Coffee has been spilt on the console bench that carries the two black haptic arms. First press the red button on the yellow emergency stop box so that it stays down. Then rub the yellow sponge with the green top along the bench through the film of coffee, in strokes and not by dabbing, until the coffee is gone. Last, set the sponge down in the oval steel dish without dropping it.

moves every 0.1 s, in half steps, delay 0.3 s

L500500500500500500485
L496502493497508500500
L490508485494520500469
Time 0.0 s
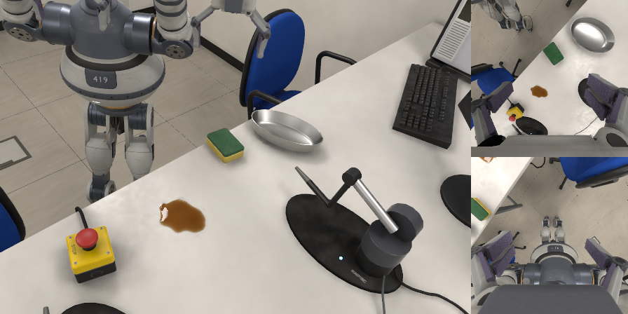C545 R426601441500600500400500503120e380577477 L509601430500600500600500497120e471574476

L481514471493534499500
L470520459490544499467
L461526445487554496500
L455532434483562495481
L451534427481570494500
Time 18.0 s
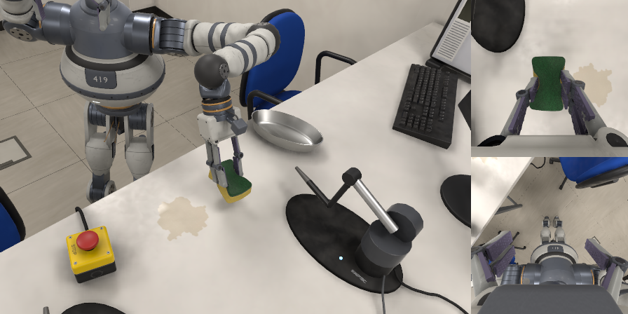C545 R426601441500600500400500503120e380577477 L516657393525590465419500442040e533615472

L543484562501484499500
L554482577500482500500e536528555
L561484587500482500500
L566488591503480500500
L566490594503480500500
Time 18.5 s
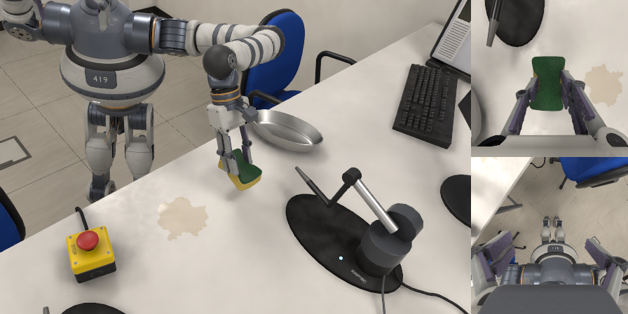C545 R426601441500600500400500503120e380578477 L522654403528590467425500434040e537619477

L566494594503480500500
L564498593503480500500
L552502573503484500500
L533502544503490500500
L518504525503494500500
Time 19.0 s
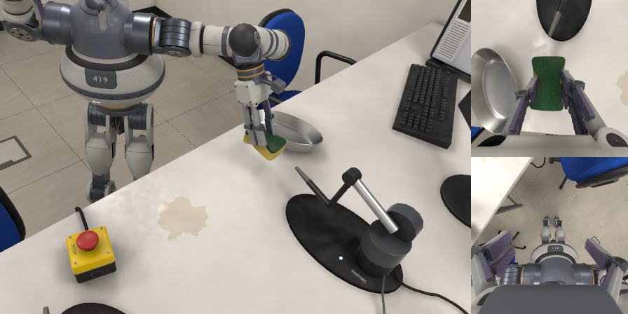C545 R426601441500600500400500503120e380578477 L538651425533590471436499423040e545629494

L512504517503496500500
L513502518501496499500
L515500519501496499500e501500517
L512500519501496499500e501496520
L512502519503496500500e502494521
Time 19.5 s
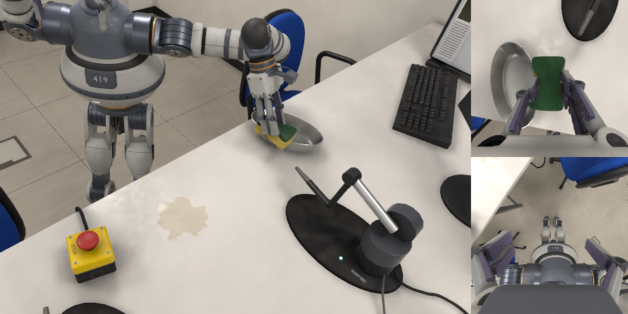C545 R426601441500600500400500503120e380578477 L545652435535590474442499419040e547636502

L513504518503496500500
L513500518500496500500
L524502533500492500500
L539506555500486500500e499510554
L540508559500484500500
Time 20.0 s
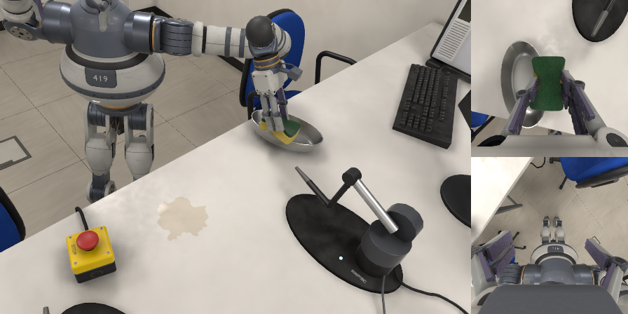C545 R426601441500600500400500503120e380577477 L548652439536590476444500417040e548636507

L533506547500486500500
L518500528500490500500
hold
hold
hold
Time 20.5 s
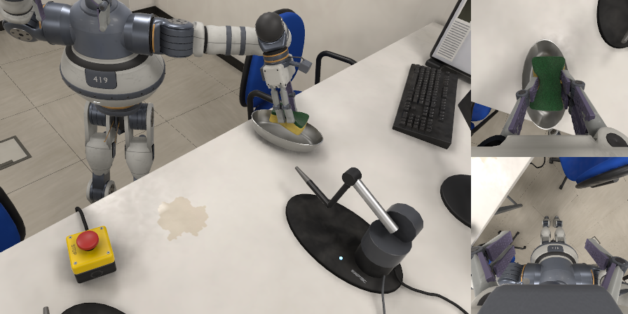C545 R426601441500600500400500503120e380578477 L556653451538590479453499412040e547639517

hold
L500516503
L500534503
L500550503
L499554501
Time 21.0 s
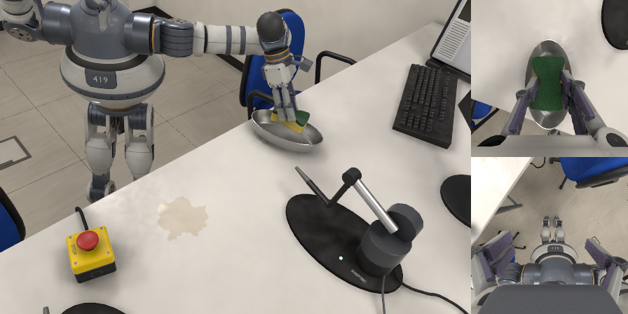C545 R426601441500600500400500503120e380578477 L557653452538590480454500411040e547639518

L499546501
L499536501
L500526500
L500522500
L500512500
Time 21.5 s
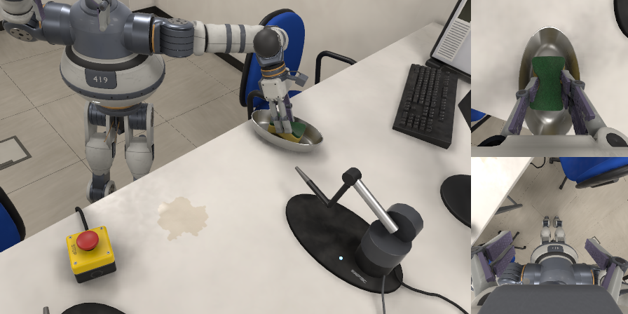C545 R426601441500600500400500503120e380578477 L556665452539590480455500411040e546640524

hold
hold
L500500500500500500500
R500500500
hold
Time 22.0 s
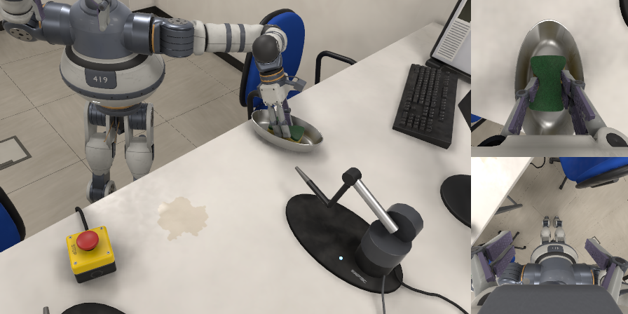C545 R426601441500600500400500503120e380578477 L556668452539590480454500411040e546641526

hold
L500500500
hold
hold
hold
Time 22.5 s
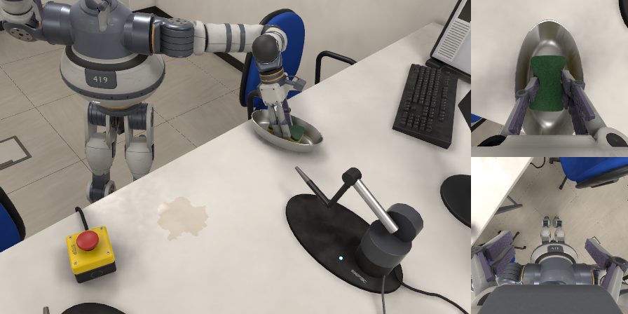C545 R426601441500600500400500503120e380578477 L556668452539590480455500411040e546641526

L500502500500500500532
hold
hold
hold
hold
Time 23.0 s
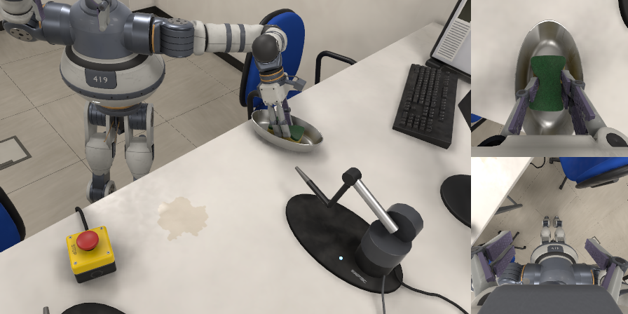C545 R426601441500600500400500503120e380578477 L556668452539590480455500411040e546641526

hold
hold
L500490500
L500478500
L501456499499500499500
